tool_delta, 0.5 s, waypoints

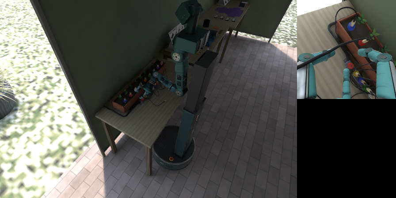R -84 1164 1144, -61 79 0, 6 5 100, 68, tips 0 -42 149, 37 21 150, -37 21 150. Base. Camera 2154, -1 73 68, 100 1 0

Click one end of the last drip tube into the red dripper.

R465473482487444522499t500499501i500500500m500499499 B500500500
